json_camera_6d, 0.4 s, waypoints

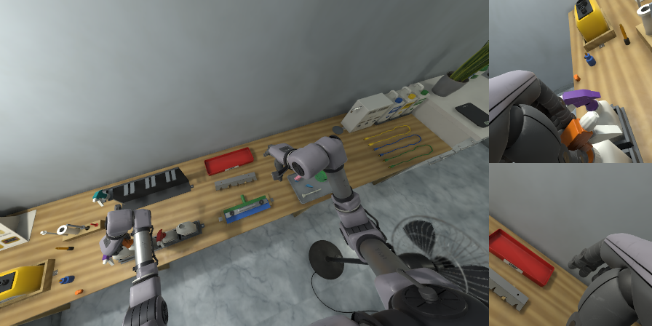R 114 10 639, 0 48 88, -35 -82 45, 96, tips 15 -12 123, 26 105 124, 5 106 125, -16 106 122, -40 102 103. L -533 342 717, 0 48 88, 79 -53 29, 14, tips 15 -28 125, 21 -58 126, 5 -57 126, -11 -40 66, -27 -38 59. Base. Camera 1040, 0 -48 -88
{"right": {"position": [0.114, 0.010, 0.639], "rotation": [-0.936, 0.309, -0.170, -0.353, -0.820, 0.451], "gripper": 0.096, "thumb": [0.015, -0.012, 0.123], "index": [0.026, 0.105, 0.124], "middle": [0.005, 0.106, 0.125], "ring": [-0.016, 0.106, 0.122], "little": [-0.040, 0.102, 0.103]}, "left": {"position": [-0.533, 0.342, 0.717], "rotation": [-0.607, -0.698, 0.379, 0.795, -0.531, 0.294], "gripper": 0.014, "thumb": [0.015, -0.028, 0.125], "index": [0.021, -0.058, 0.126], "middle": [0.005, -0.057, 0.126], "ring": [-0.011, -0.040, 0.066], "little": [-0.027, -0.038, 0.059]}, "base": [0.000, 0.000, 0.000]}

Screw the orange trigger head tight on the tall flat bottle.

{"right": {"position": [0.114, 0.010, 0.640], "rotation": [-0.936, 0.309, -0.170, -0.353, -0.820, 0.451], "gripper": 0.096, "thumb": [0.015, -0.012, 0.123], "index": [0.026, 0.105, 0.124], "middle": [0.005, 0.106, 0.125], "ring": [-0.016, 0.106, 0.122], "little": [-0.040, 0.102, 0.103]}, "left": {"position": [-0.531, 0.344, 0.721], "rotation": [-0.157, -0.868, 0.471, 0.988, -0.137, 0.077], "gripper": 0.000, "thumb": [0.020, -0.069, 0.105], "index": [0.019, -0.038, 0.117], "middle": [0.005, -0.042, 0.116], "ring": [-0.011, -0.040, 0.061], "little": [-0.027, -0.038, 0.056]}, "base": [0.000, 0.000, 0.000]}
